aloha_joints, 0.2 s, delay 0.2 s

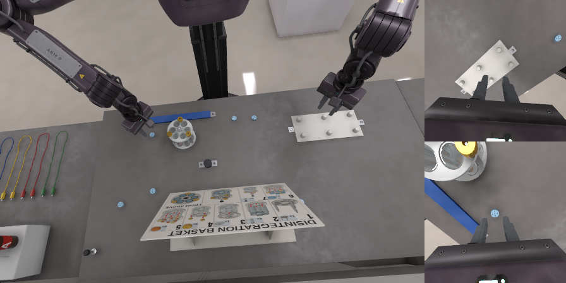R joints 87 73 -123 119 -58 -18 -99, 324 -310 50, 0 0 -100, 77 -63 0, 32. L joints 112 67 -128 111 -70 2 -99, 420 337 157, 0 0 -100, -77 -64 0, 30. Torso joints 817. Base. Camera 746 -42 790, -40 -2 -92, 14 99 -9
[1.951, 1.168, -2.231, 1.930, -1.230, 0.027, -1.734, 0.27, 1.511, 1.277, -2.146, 2.084, -1.006, -0.312, -1.734, 0.29, 0.817, 0.000, 0.000, 0.000]

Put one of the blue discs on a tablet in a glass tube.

[1.951, 1.168, -2.231, 1.931, -1.230, 0.027, -1.734, 0.27, 1.434, 1.227, -2.165, 2.015, -0.909, -0.334, -1.768, 0.29, 0.817, 0.000, 0.000, 0.000]
